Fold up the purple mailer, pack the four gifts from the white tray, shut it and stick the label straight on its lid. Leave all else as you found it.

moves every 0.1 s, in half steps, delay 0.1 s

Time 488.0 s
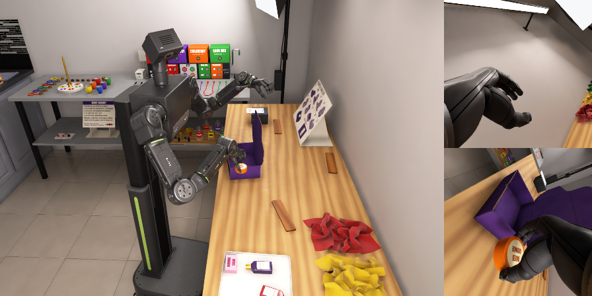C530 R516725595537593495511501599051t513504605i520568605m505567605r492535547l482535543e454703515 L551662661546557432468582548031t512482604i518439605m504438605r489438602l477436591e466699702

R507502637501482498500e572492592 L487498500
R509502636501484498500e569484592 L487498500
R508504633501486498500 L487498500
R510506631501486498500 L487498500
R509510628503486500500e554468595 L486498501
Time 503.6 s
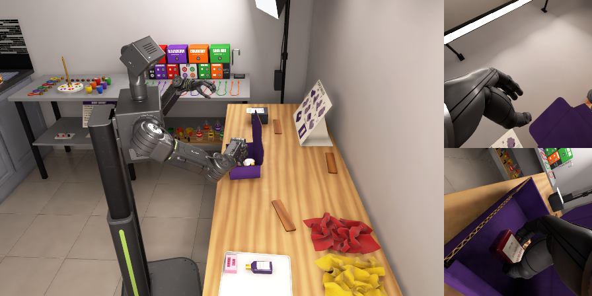C530 R520746628528596502491500600039t513513605i520564605m506564606r492535548l482534543e488689535 L480662666571557460450582528031t512482604i518439605m504438605r489438602l477436591e392704661

R508528496t500504500i500498500m500498500r500501500e501490514
Rt500499500i500501500m500501500r500499500
Rt500499500i500502500m500502500r500499500
R498500496t500499500i500502500m500502500
Rt500498500i500503500m500502500
Rt500497500i500503500m500503500
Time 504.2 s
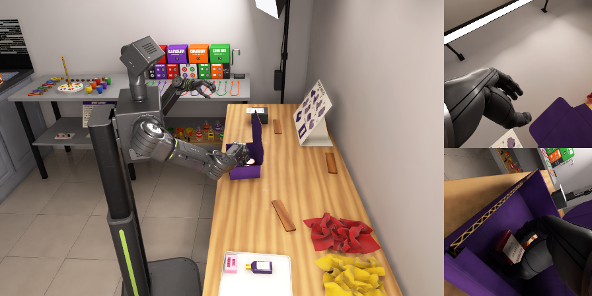C530 R522751628528596502492500600043t513510605i520567605m505567606r492535547l482534543e488687537 L480662666571557460450582528031t512482604i518439605m504438605r489438602l477436591e392704661

hold
Rt500499500m500503500r500500502l500499502
Rm500501500r500499505l500499504
R497494497t500501500r500499504
R491474498
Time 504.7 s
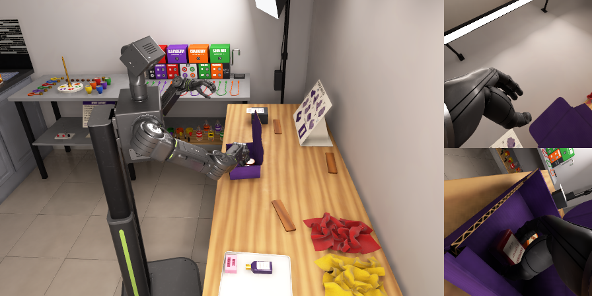C530 R521752628528596502492500600049t513508605i520569605m505570606r492534550l482533546e488687537 L480662666571557460450582528031t512482604i518439605m504438605r489438602l477436591e392704661

R484446497r500500502l500500501
R478418495l500500501
R474398491t500497500i500503500m500503500l500500501
R470390473t500494500i500506500m500506500r500500502l500500501
R472394449500504500500i500506500l500500501
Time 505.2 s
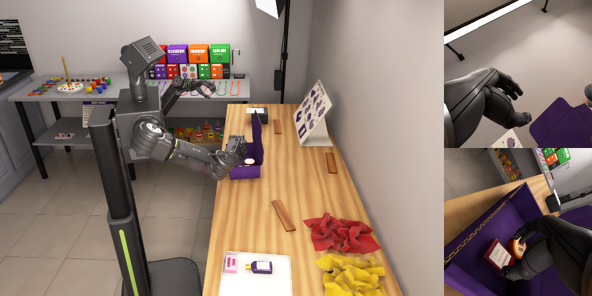C530 R518738627528596502492500600050t513508605i520571605m505571606r492534553l482533548e492685533 L480662666571557460450582528031t512482604i518439605m504438605r489438602l477436591e392704661

R482422408500508500500r500500502l501500502
R492452373499510502500e518488373
R500476348499512502500e506492356
R503488338499510502500e494488348
R505494334
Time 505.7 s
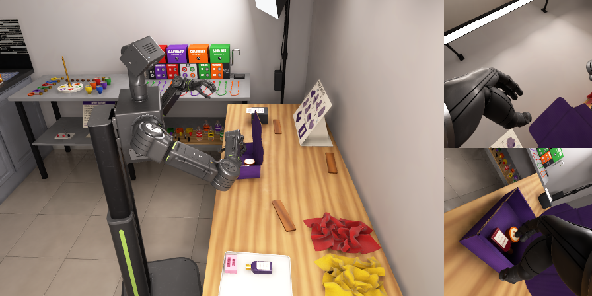C530 R516725606528596501498500600060t513503605i520575605m505576606r492534555l482533550e496681512 L480662666571557460450582528031t512482604i518439605m504438605r489438602l477436591e392704661

R510496335
R511498337
R511500337
R513502335499498502500
R513504335
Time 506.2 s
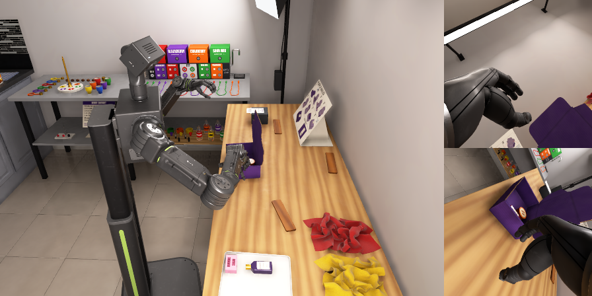C530 R518725573528596500499500600060t513503605i520575605m505576606r492534555l482533550e490677480 L480662666571557460450582528031t512482604i518439605m504438605r489438602l477436591e392704661

R513506335500500500500
R510508335500502500500
R510510335500504500500
R508508337499504502500
R510508338499504502500
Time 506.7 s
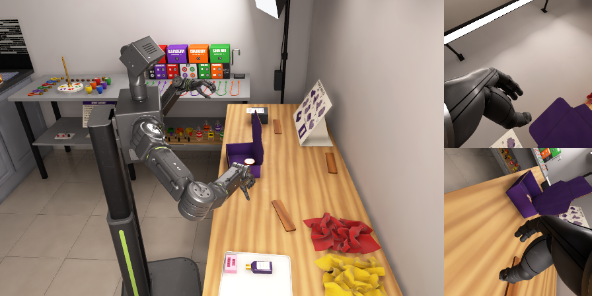C530 R521726539528596500500500600060t513503605i520575605m505576606r492534555l482533550e475666456 L480662666571557460450582528031t512482604i518439605m504438605r489438602l477436591e392704661

R510508338499504502500
R510508338498504499500
R508510337498506499500
R510508338
R509508340500504500500
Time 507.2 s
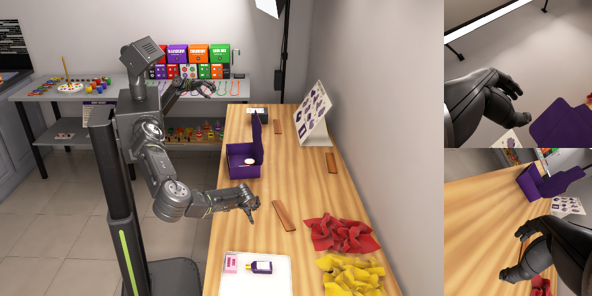C530 R523728505528596499503500600060t513503605i520575605m505576606r492534555l482533550e460655444 L480662666571557460450582528031t512482604i518439605m504438605r489438602l477436591e392704661

R509508340500504500500
R508508344
R507506361498504499500
R505504386
R504502426
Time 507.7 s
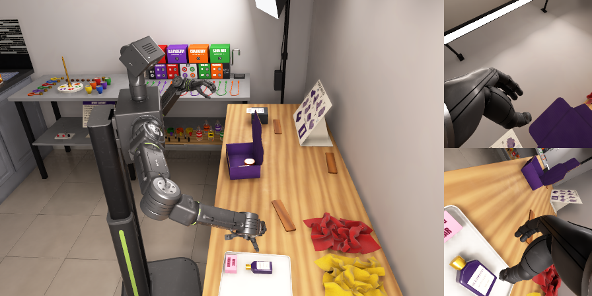C530 R525730474528596499506500600060t513503605i520575605m505576606r492534555l482533550e452650440 L480662666571557460450582528031t512482604i518439605m504438605r489438602l477436591e392704661

R500500462
hold
hold
hold
R500530500
R503562500
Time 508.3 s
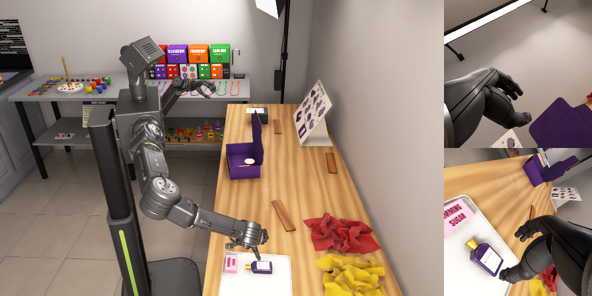C530 R526730466528596498506500600060t513503605i520575605m505576606r492534555l482533550e452650440 L480662666571557460450582528031t512482604i518439605m504438605r489438602l477436591e392704661

R507586498e539546519
R510588498500498500500e541550523
R514578499
R513568500
R507544501
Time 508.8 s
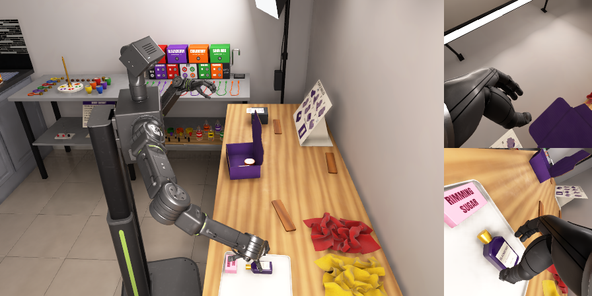C530 R528745466528596499505500600060t513503605i520575605m505576606r492534555l482533550e458658444 L480662666571557460450582528031t512482604i518439605m504438605r489438602l477436591e392704661

R503522500
hold
Rt500502500i500497500m500497500
Rt500505500i500495500m500495500
hold
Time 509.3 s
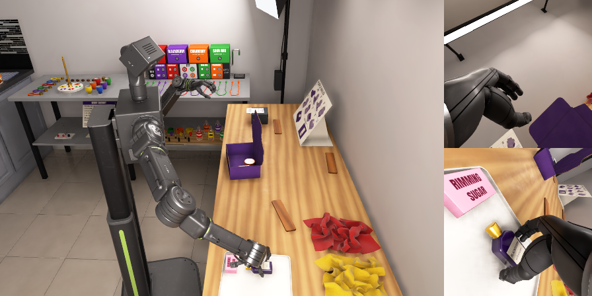C530 R529751466528596499505500600059t513503605i520575605m505575606r492534555l482533550e461663446 L480662666571557460450582528031t512482604i518439605m504438605r489438602l477436591e392704661

Rt500504500i500495500m500495500
Rt500504500i500495500m500495500
Rt500504500i500495500m500495500
Rt500504500i500495500m500494500
Rt500504500i500495500m500494500
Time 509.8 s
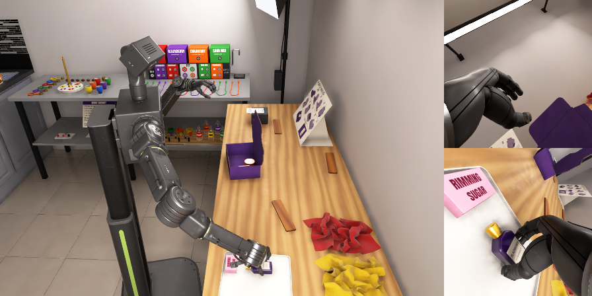C530 R529751466528596498505500600045t513509605i520567605m505567606r492534555l482533550e461662446 L480662666571557460450582528031t512482604i518439605m504438605r489438602l477436591e392704661

Rt500504500i500495500m500494500
Rt500503500i500499500m500498499
Rt500509499i499497499m500497498r500500499l500500499
Rt500515498i499495499m500495498r500500497l500500498
R499496502t501516498i499493499m500493498
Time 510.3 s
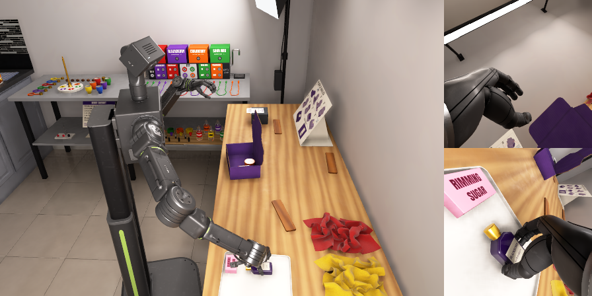C530 R529751466528596498505500600041t513510605i520564605m505564605r492534555l482533550e461662446 L480662666571557460450582528031t512482604i518439605m504438605r489438602l477436591e392704661

R499478502t501516497i499492499m500491498l500500498
R499454502i499491499r500500498l500500498
R497424500r500500498
R497404500r500500498l501500498
R497398500
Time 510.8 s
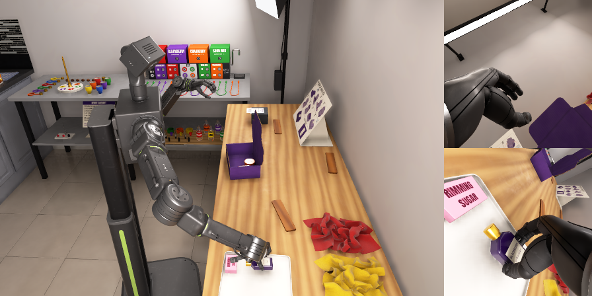C530 R529744466528596498505500600039t513512604i520563605m506563605r492533551l482533547e459659444 L480662666571557460450582528031t512482604i518439605m504438605r489438602l477436591e392704661

R499404502t501517498i500493499m499492498r499500498l500500498
R497434500
R499464502
Rr500501498l500501498
hold
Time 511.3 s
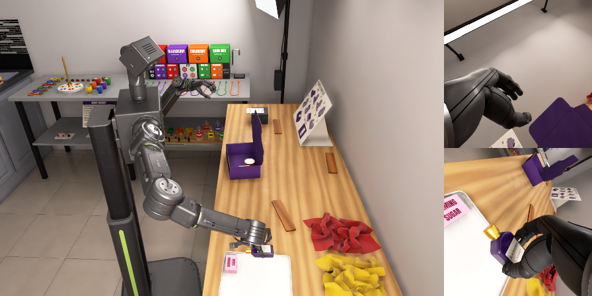C530 R529729466528596498505500600039t513512605i520564606m505563605r491533549l482533545e454651441 L480662666571557460450582528031t512482604i518439605m504438605r489438602l477436591e392704661

hold
hold
B499503500
Rr500501500l500501500 B496510500
B492521500
B488532501
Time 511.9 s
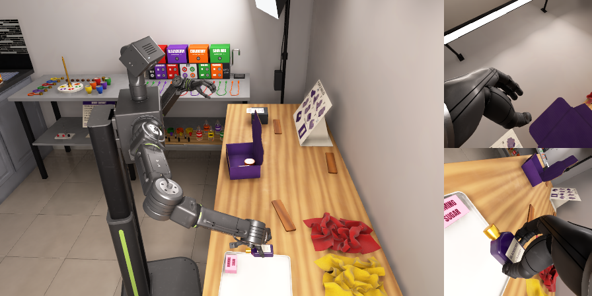C530 R529729467528596499505500600039t513512605i520564606m505563605r492534547l482535543e453651442 L480662666571558460450582529031t512482604i518439605m504438605r489438602l477436591e391704662

B485543501
R494492508r500501499 B482551501
B479557501
B477561501
B477563501
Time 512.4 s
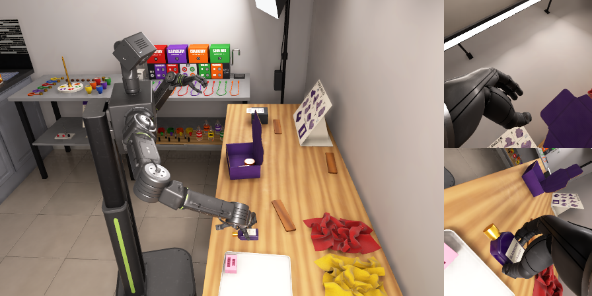C530 R516729489528596498505500600039t513512605i520564606m505563605r492536547l482535543e441650464 L466662689571557460450582528031t512482604i518439605m504438605r489438602l477436591e378704683

B477562501
B478560502
B480555502
B482549501
B485541500
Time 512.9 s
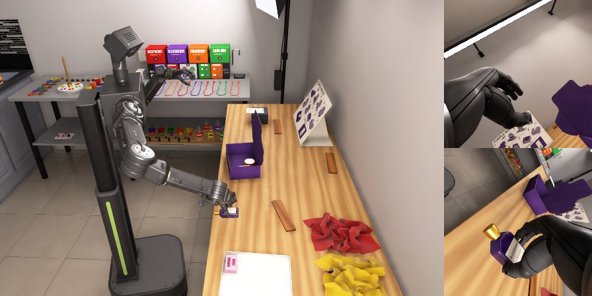C530 R499729520528596498504500600039t513512605i520564606m505563605r492536547l482535543e424651493 L448662719572557460450582528031t512482604i518439605m504438605r489438602l477436591e360704713

B488531500
B493520501
B497509501
hold
hold
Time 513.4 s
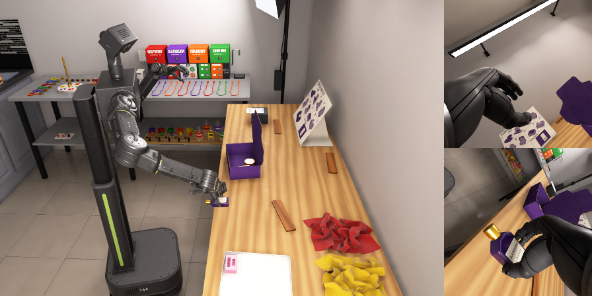C530 R491728533528596498504500600039t513512605i520564606m505563605r492536547l482535543e416651507 L439662733572557460450582528031t512482604i518439605m504438605r489438602l477436591e352704726

hold
hold
hold
hold
hold
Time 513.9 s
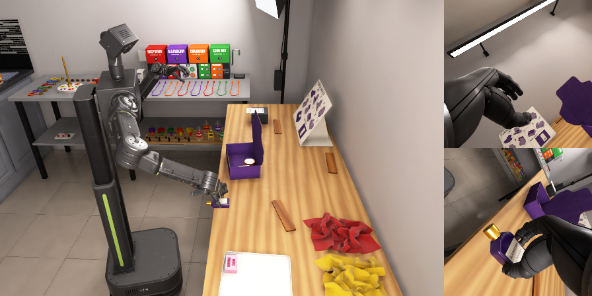C530 R491729532528596499504500600039t513512605i520564606m505563605r492536547l482535543e416651507 L440662732572557461450582528031t512482604i518439605m504438605r489438602l477436591e352704726

hold
hold
hold
hold
R504496537
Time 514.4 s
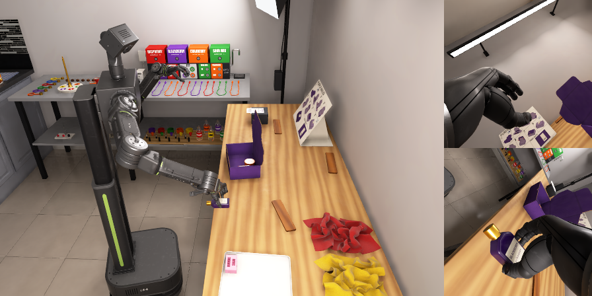C530 R491729532528596499504500600039t513512605i520564606m505563605r492536547l482535543e416651507 L440662732572557461450582528031t512482604i518439605m504438605r489438602l477436591e352704726

R512496571500498500500
R520496606500496500500
R523496624
R524494633500496500500
R523494637501496498500
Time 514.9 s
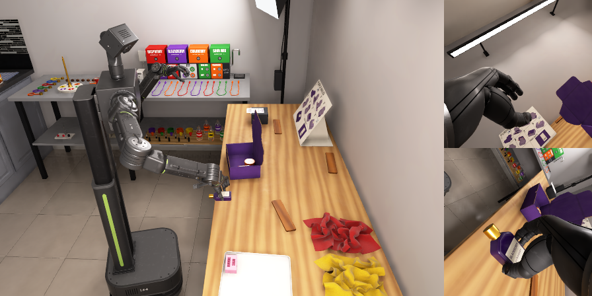C530 R494729547527596499503500600039t513512605i520564606m505563605r492536547l482535543e420653508 L440662732572557461450582528031t512482604i518439605m504438605r489438602l477436591e352704726

R523494637501496498500
R523494637501496498500e561528539
R526494637501496498500e567526547
R526494637501496498500
R524494635500496500500
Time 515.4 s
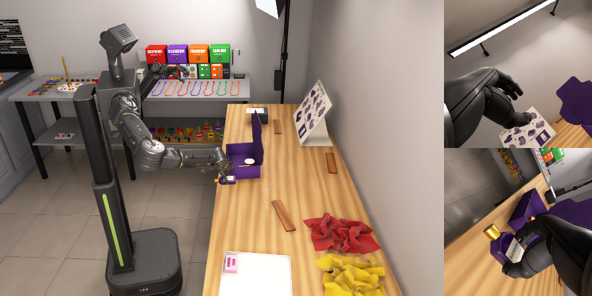C530 R500728575528596500500500600039t513512605i520564606m505563605r492536547l482535543e431660515 L440662732572557461450582528031t512482604i518439605m504438605r489438602l477436591e352704726

R524494635500496500500i499492498
R524494635500496500500
R523494637501496498500
R523494634501496498500e569516587
R523494634501496498500
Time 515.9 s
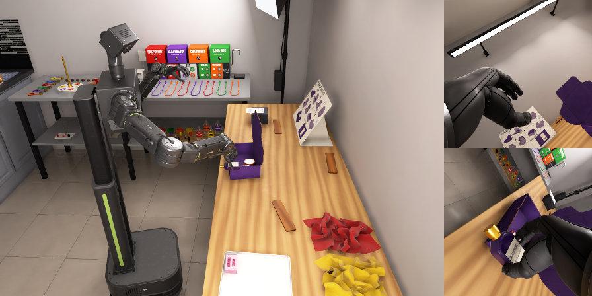C530 R505728603527596500497500600039t513512605i520563605m505563605r492536547l482535543e446665530 L440662732572557461450582528031t512482604i518439605m504438605r489438602l477436591e352704726

R523494634501496498500
R523494634500496500500i499492499m500493499
R523496634500496500500
R525496634501496498500
R525502631501496498500
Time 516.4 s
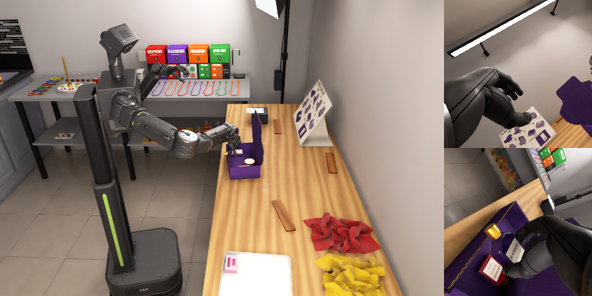C530 R510727632527596501494500600039t513512605i520564605m505564606r492536547l482535543e458668551 L440662732572557461450582528031t512482604i518439605m504438605r489438602l477436591e352704726

R524510623501496498500e525508628
R521532592
R519556559
R517576527
R514584509
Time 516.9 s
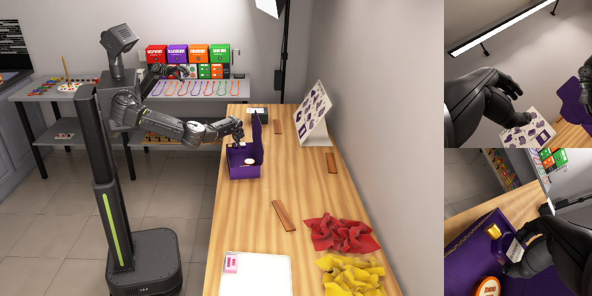C530 R516731655527596502492500600039t513512605i520564605m505564606r492536547l482535543e463672575 L440662733572557460450582528031t512482604i518439605m504438605r489438602l477436591e352704726

R511580499
R511574496
R508562496
R505550497t501512498i500493499m500494498
R503532497t500504500i500498500m500498500
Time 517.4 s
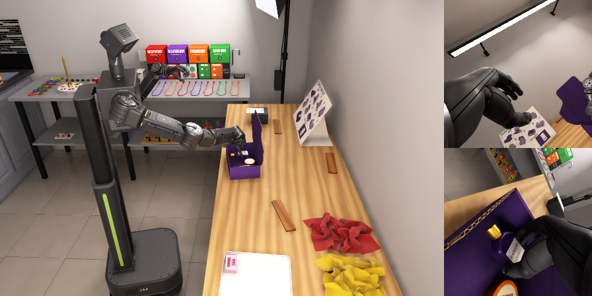C530 R519747657527596503492500600039t513512605i520564605m505564606r492536547l482535543e458680587 L440662732572557460450582528031t512482604i518439605m504438605r489438602l477436591e352704726

Rt500499500i500501500m500501500
Rt500499500i500502500m500502500
Rt500499500i500502500m500502500
Rt500498500i500503500m500503500
R497498497t500496500i500504500m500505500
Rt500497500i500503500
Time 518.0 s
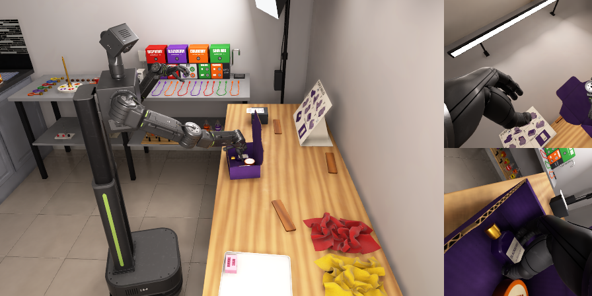C530 R519752656527596503492500600044t513510605i520567605m505566606r492536547l482535543e457681591 L440662732572557460450582528031t512482604i518439605m504438605r489438602l477436591e352704726

Rm500505500
hold
R497492497
R494470498m500502499
R490442497
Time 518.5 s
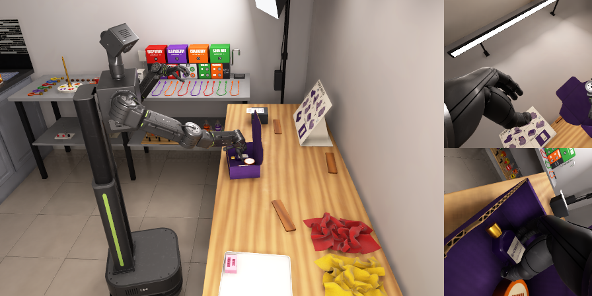C530 R519752656527596502492500600050t513507605i520569605m505570606r492536547l482535543e457681591 L440662732572557460450582528031t512482604i518439605m504438605r489438602l477436591e352704726

R483414496e529460433
R479396491t500499500i500502500m499504500r500500501l500500501e530444424
R477390468m500502500r500498505l500498504e526442413
R479398440t500500499m499500500r500499504l500499503
R485426398m500498500l501498505
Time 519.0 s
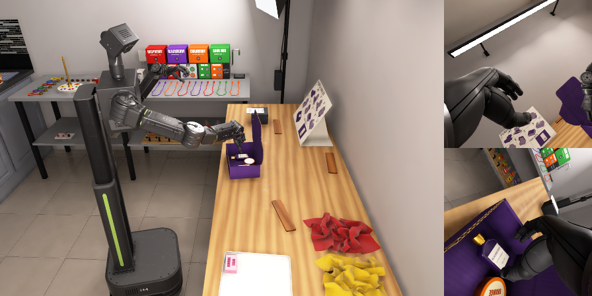C530 R517735655528596502492500600053t513506605i520571605m505574605r492535548l482535544e462673577 L440662732572557460450582528031t512482604i518439605m504438605r489438602l477436591e352704726

R491458364t500501500r500500502
R496480343500502500500
R498492334r500500502e460488378
R498494331l500500501e454486385
R498496331499504502500r500500502l500500501e449484394
